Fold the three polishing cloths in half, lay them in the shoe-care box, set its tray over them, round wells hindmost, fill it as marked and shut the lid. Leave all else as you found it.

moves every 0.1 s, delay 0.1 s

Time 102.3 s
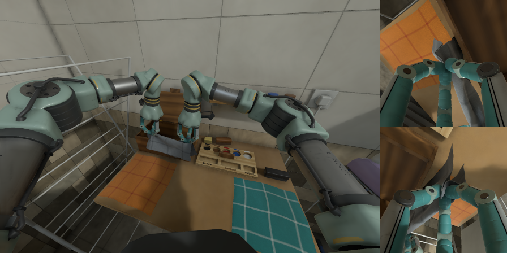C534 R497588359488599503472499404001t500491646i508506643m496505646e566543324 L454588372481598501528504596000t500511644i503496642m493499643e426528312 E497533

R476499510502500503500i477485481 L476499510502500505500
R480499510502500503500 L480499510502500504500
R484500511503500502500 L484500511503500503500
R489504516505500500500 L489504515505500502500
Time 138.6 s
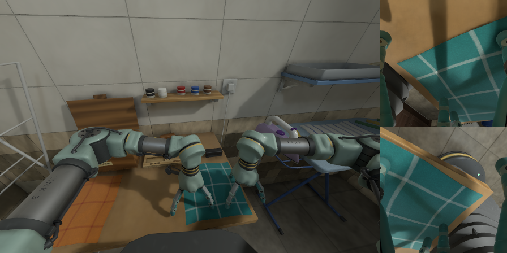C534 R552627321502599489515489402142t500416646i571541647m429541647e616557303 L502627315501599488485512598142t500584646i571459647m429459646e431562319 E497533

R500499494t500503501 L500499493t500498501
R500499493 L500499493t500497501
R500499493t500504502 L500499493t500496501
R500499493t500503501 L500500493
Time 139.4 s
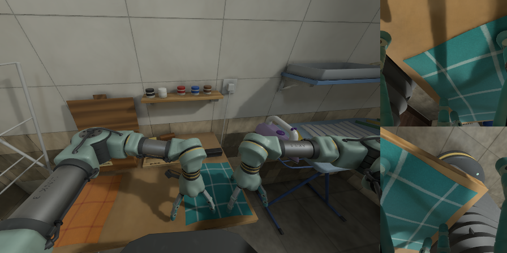C534 R553627318502599489515489402142t500417646i571541647m429541647e617557302 L502627311501599488485512598142t500582646i571459647m429459646e432562319 E497533

R500499493 L500500494
R500500493 L500500493t500496501
R500499494 L500499493
R500499494 L500499493
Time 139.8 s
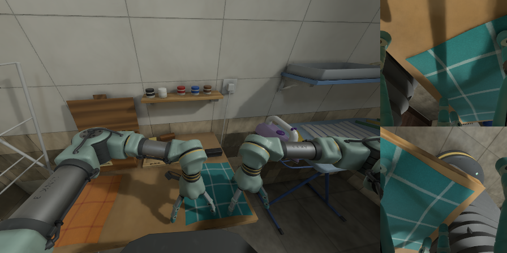C534 R553627316502599489515489402142t500418646i571541647m429541647e618558301 L503627310501599489485511598142t500583646i571459647m429459646e432563319 E497533

R500499493 L500500493t500496502
R500499493 L500500493
R500500493 L500500494
R500500494 L500500493
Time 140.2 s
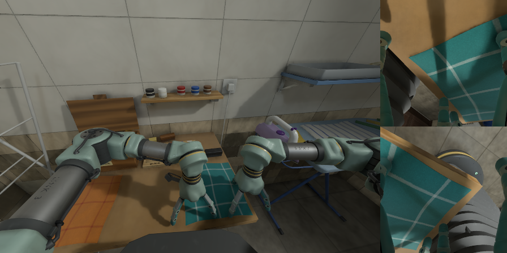C534 R553627314502599489515489402142t500418647i571541647m429541647e618558301 L503627308501599489485511598142t500583647i571459647m429459646e432563319 E497533

R500499495 L500500494
Lt500495501
R499499497
Lt500495501
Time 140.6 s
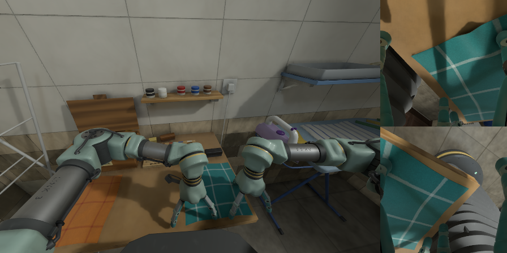C534 R553627313502599489515489402142t500419647i571541647m429541647e619558301 L503627307501599489485511598142t500582646i571459647m429459646e433563319 E497533

hold
Rt500502501
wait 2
Rt500501501 L499501498t500496502
L499501499
L499501501
Rt500501500 L498501502
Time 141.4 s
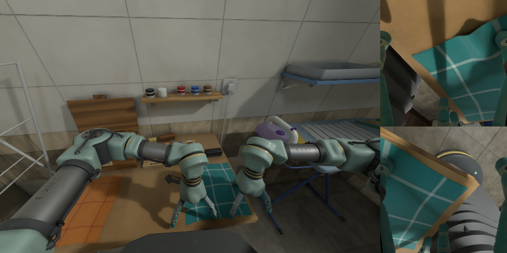C534 R553627313502599489514489402142t500419647i571541647m429541647e619558301 L503627307501599489485511598142t500581647i571459647m429459646e433563319 E497533

R499499500 L498501503
R499497500 L498501504t500498501
R499496502t500501500 L498501504
R498495505 L498500505t500501500
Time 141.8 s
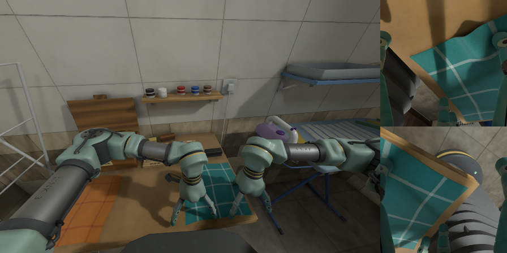C534 R553627313502599488515488402142t500419647i571541647m429541647e619558301 L503627309501599489485511598142t500577648i571459647m429459646e432563319 E497533

R497494510t500499500 L498497506t500503499
R497494514 L497495510t500505498
R497496517 L497493514t500506498
R497498516 L497494515
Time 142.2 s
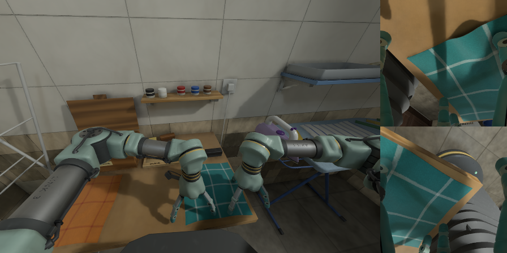C534 R553625317502599488515488402142t500418647i571541647m429541647e617556302 L502626311501599488485512598142t500581647i571459647m429459646e432562319 E497533

R497500513 L497497513
R498502508 L498501509
R498503504 L498503505t500499500
R499503501 L499503502
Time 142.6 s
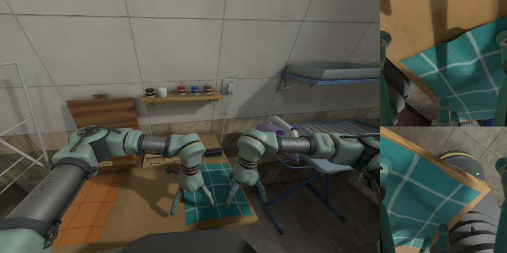C534 R552626321502599488515488402142t500418647i571541647m429541647e616557304 L502626315501599488485512598142t500582647i571459647m429459646e431561319 E497533

hold
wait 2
Rt500499499 Lt500501500
R499500499 L499501498
R499501499 L499502498
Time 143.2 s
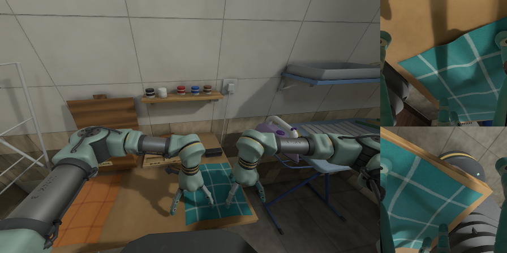C534 R552627322502599488515488402142t500418647i571541647m429541647e615557304 L502627316501599488485512598142t500582647i571459647m429459646e431561319 E497533

R499502499 L499503498
R499502499 L499503499
hold
L499502499
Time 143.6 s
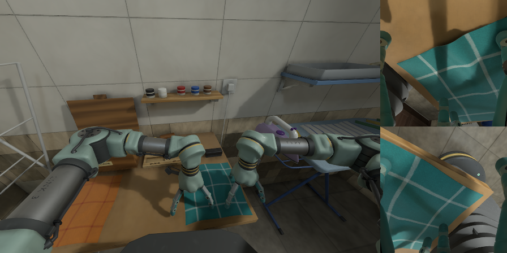C534 R552627322502599489515489402142t500418646i571541647m429541647e615557304 L502627316501599489485511598142t500582647i571459647m429459646e431562319 E497533

R499502500
Rt500500501 L499502499
hold
hold
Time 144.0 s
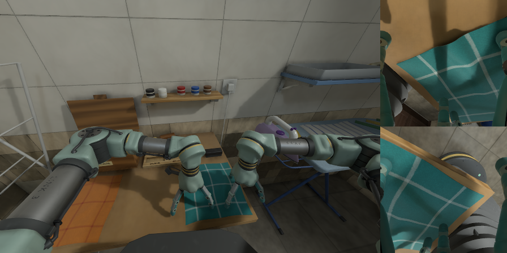C534 R552627322502599490514490402142t500419647i571541647m429541647e616558304 L502627316501599489485511598142t500583647i571459647m429459646e431562319 E497533

R500502498 L499502498
R500502497t500499499 L499503497t500499499
R500502496
L500502496t500498500
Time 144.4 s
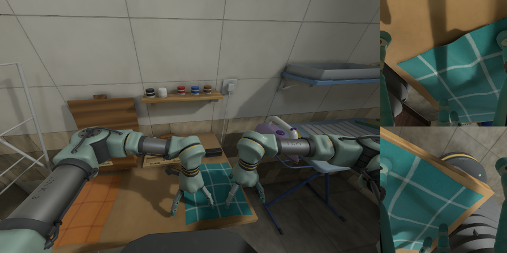C534 R552627322501599490515490402142t500417646i571541647m429541647e616558304 L502628316501599489485511598142t500584645i571459647m429459646e431562319 E497533

R500501496 L500501496
R500501496 L500501495t500497502
R500501495 L499501495t500496502
R500501495t500503501 L499502495t500495503
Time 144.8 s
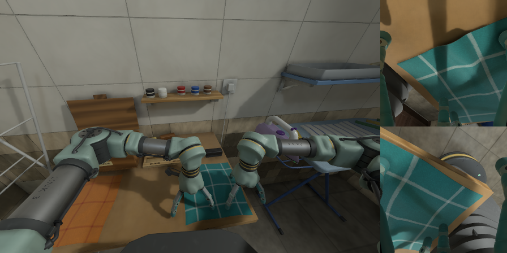C534 R552628321501599490515490402142t500415645i571541647m429541647e616558303 L502628315501599489485511598142t500586645i571459647m429459646e432562319 E497533

R500501495 L499502495t500493503
R500501495t500505502 L500502495t500492504
R500502495 L500502494t500491504
R500502494t500507503 Lt500490504
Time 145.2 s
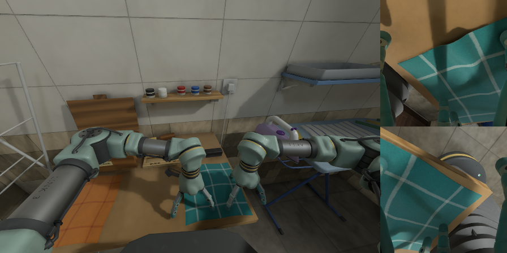C534 R552628320501599490515490402142t500414645i571541647m429541647e617558303 L502628314501599490485510598142t500587645i571459647m429459646e432562319 E497533

R500501494t500508504 L500502494t500489504
R500501494t500510504 L499502494t500488504
R500501494t500511504 L499502493t500488504
R500502494 L499502493t500487504
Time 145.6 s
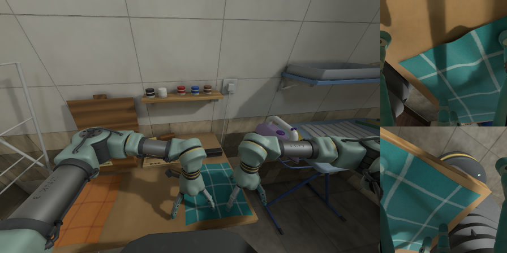C534 R552628319501600490515490402142t500415646i571541647m429541647e617558302 L502628313501600490485510598142t500585645i571459647m429459646e432562319 E497533

R500502494t500510503 L499502493
R500501494 L499502493
R500501494 Lt500488504
Rt500511504
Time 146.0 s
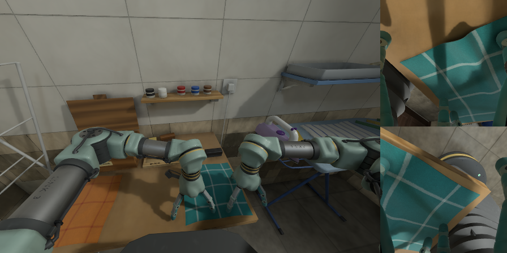C534 R552628318501600491515490402142t500417646i571541647m429541647e617558302 L503628312501600491485510598142t500582646i571459647m429459646e432562319 E497533

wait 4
R500502495 L499502495
R500502494t500511504 L499502494
R500502493 L499502493
R500502493
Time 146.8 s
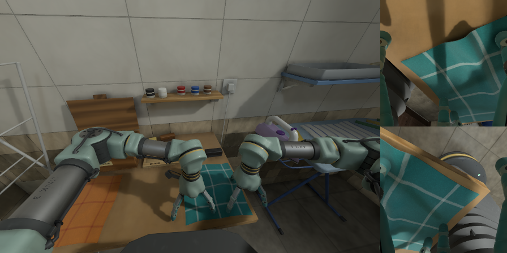C534 R552628318501600491515491401142t500417646i571541647m429541647e617558302 L503628312501600491485510598142t500582647i571459647m429459646e432562319 E497533

R500502493t500511503 L499502493
R500502493 L499502493
R501501493t500511503 L500502493
R501502493 L500502493
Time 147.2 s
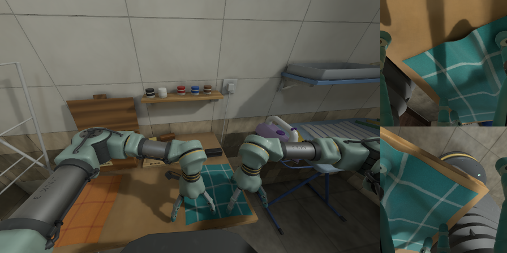C534 R553628317501600491515491401142t500418647i571541647m429541647e618558301 L503628311501600490485510598142t500582647i571459647m429459646e432562319 E497533

R501502493 L499502493
R500502493 L499502493
R500502492 L499502494
R500502492 L499502494
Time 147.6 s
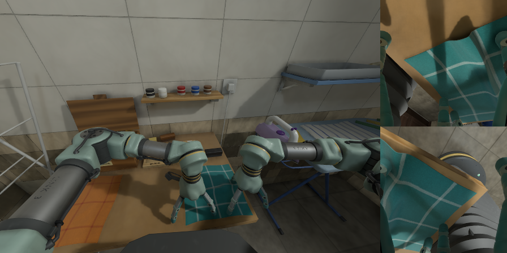C534 R553628316501600491515491401142t500418647i571541647m429541647e618558301 L503628310501600490485510598142t500582647i571459647m429459646e432563319 E497533

L499502493
R500502493 L499502493
R501502493 L499502493t500490503
R501502492 L500502493
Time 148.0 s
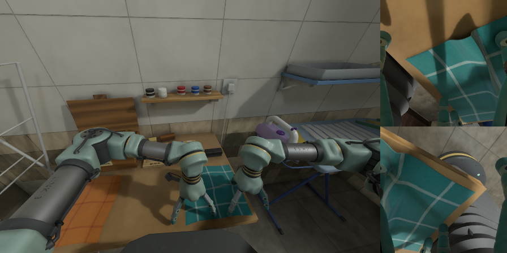C534 R553628316501600491515491401142t500418647i571541647m429541647e618558301 L503628309501600490485510598142t500582647i571459647m429459646e432563319 E497533

hold
R500502493t500509503 L500502493
R500502493
R500502492 L499502493
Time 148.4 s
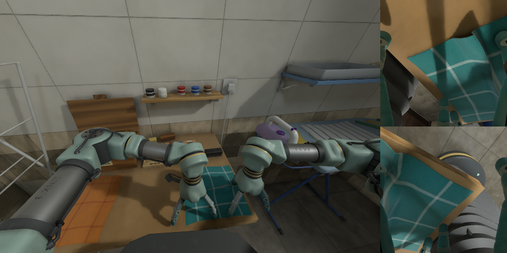C534 R553628315501600491515491401142t500418647i571541647m429541647e619558301 L503628308501600490485510598142t500582647i571459647m429459646e433563319 E497533

hold
hold
hold
Lt500491503
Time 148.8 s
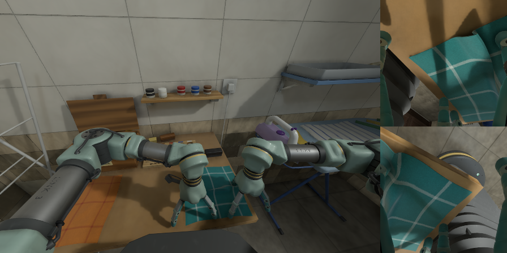C534 R553628314501600491515491401142t500418646i571541647m429541647e619559300 L503628308501600490485510598142t500582647i571459647m429459646e433563319 E497533

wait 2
L499499497
L499497499
L498495500
L498495502
L498495506t500497501
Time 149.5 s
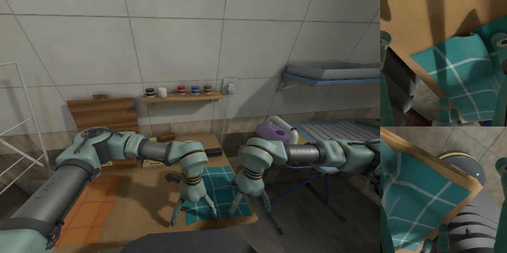C534 R553628314501600491515491401142t500418646i571541647m429541647e619558300 L503627308501599489485511598142t500575649i571459647m429459646e433562319 E497533

L498497510t500501500
L497499512t500506498
L497501510t500507497
L498502506t500506498
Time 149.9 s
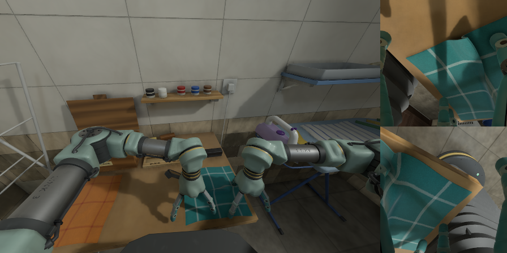C534 R553628314501600491515491401142t500418646i571541647m429541647e619559300 L502626312501599488485512598142t500579648i571459647m429459646e432562319 E497533

L499503502
hold
hold
hold
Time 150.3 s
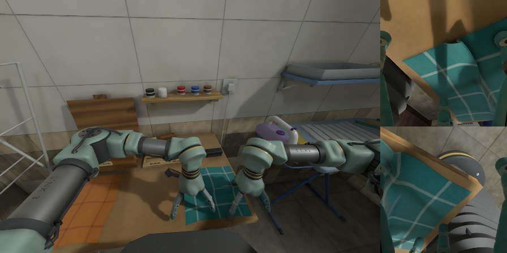C534 R553628314501600491515491401142t500418646i571541647m429541647e619559301 L502627313501599488485512598142t500581647i571459647m429459646e432562319 E497533

Lt500501499
L499501500
L499502499t500502499
R500503496
L499502499
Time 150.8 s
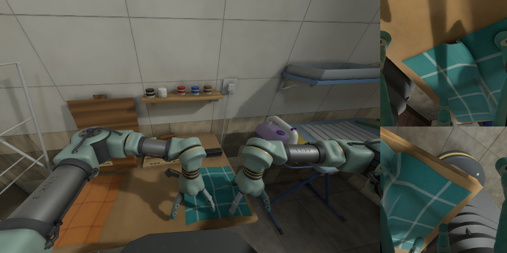C534 R553628314501600491515491401142t500418646i571541647m429541647e619559301 L502627313501599489485512598142t500581646i571459647m429459646e432562319 E497533

R500502496t500509504
L500502499t500502500
L500502498
R500503495t500509503 L500502497
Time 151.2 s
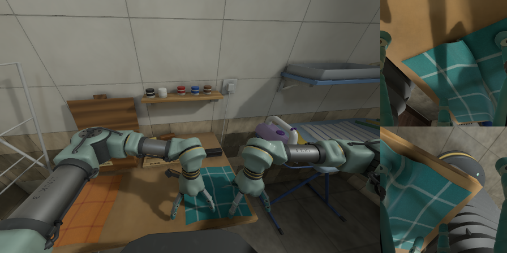C534 R553628314501600491515491401142t500418647i571541647m429541647e619559301 L502627313501599489485511598142t500582647i571459647m429459646e432562319 E497533

L500502497t500502499
Rt500508503 L500502496
R500502495t500508503 L500502496
R500502494 L500502496
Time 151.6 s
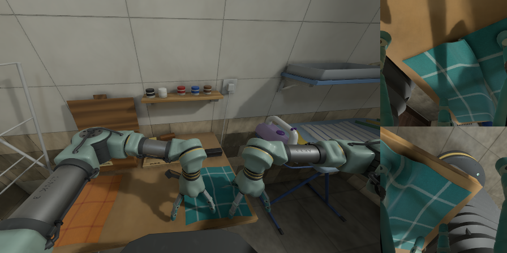C534 R553628314501600491515491401142t500417647i571541647m429541647e619559301 L503628312501599489485511598142t500584646i571459647m429459646e432562319 E497533

L500502495t500499501
R500502494t500509503
R500502494 L500501495t500497502
R500503494t500509503 L500502495t500496502
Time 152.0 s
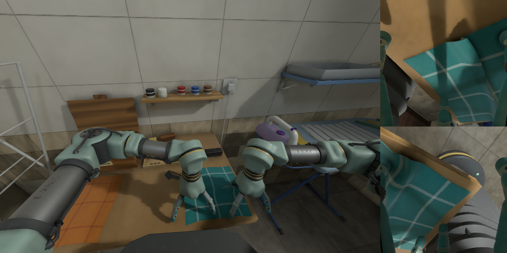C534 R553628313501600491514491401142t500416646i571541647m429541647e619559300 L503628311501599489484511598142t500586645i571459647m429459646e432562319 E497533

R500502494 L500502494t500494502
R501502494t500510503 L500502494t500493503
R501502494 L500501493t500492503
R500502494t500511503 L500501493t500491503
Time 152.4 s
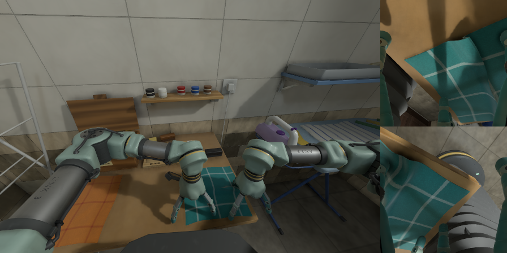C534 R553628312501600491515491401142t500416646i571541647m429541647e620559300 L503628310501599490485510598142t500586645i571459647m429459646e432563319 E497533

R500502494 L499502493t500491503
R500502494 L499502494t500491503
R500502494 L499502494t500490503
R500502493t500511504 L500502493t500490504
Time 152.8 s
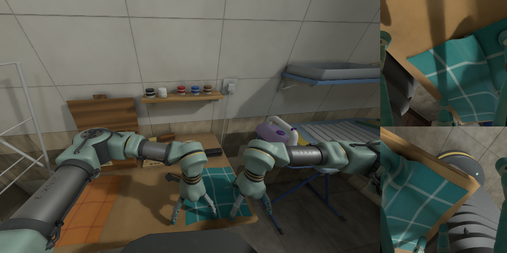C534 R553628312501600491515491401142t500416646i571541647m429541647e620559300 L503628309501599490485510598142t500585645i571459647m429459646e432563319 E497533

L500502492t500490504
Rt500512504 L500502492t500489504
R501502494 L499502493t500488504
L499502493t500488504
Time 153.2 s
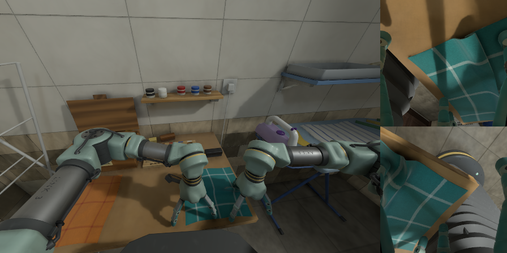C534 R553628311501600491515491401142t500416646i571541647m429541647e620559300 L503628308501599490485510598142t500585646i571459647m429459646e433563319 E497533

Rt500512504 Lt500488504
R500502495 Lt500488504
Rt500512504 Lt500487504
Rt500513504
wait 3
Lt500487504
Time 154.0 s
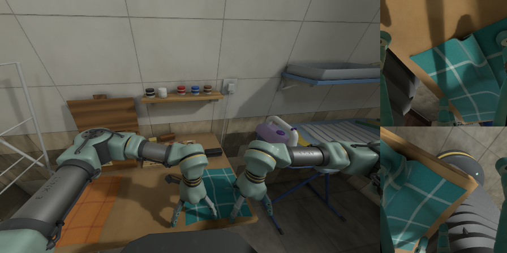C534 R554628311501600491515491401142t500417646i571541647m429541647e620559299 L503628307501600490485510598142t500582646i571459647m429459646e433563319 E497533

L499502495
L499502494
L500502493
L500502493
L500502493t500488504
L499502493
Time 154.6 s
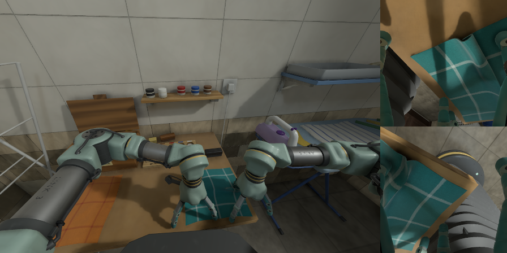C534 R554628311501600491515491401142t500418646i571541647m429541647e620559299 L504628307501600490485510598142t500581647i571459647m429459646e433563319 E497533

Rt500512505 L499503493
L499502493
L499502493t500489503
Rt500512504 L499502493
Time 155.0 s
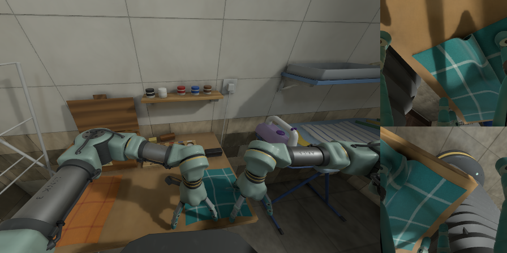C534 R553628311501600491515491401142t500418647i571541647m429541647e620559299 L504628306501600491485510598142t500581647i571459647m429459646e433563319 E497533

L500502493
Rt500511503 L500502493t500490503
L500502493
Rt500510503 L499502493t500491503
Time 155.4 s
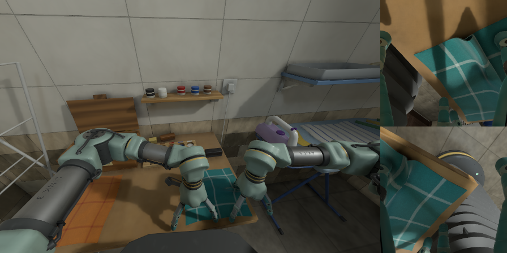C534 R554628311501600491515491401142t500418647i571541647m429541647e620559299 L504628305501600490485510598142t500581647i571459647m429459646e434563319 E497533

Rt500510503 L499502493
L499502493
Rt500510503 L500502493t500491503
Rt500510503 L500502493
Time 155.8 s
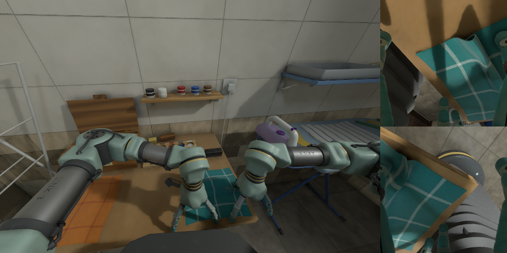C534 R553628311501600491515491401142t500418647i571541647m429541647e620559299 L504628304501600490485510598142t500582647i571459647m429459646e434564319 E497533

L500502493
L499502493
Rt500510503
hold
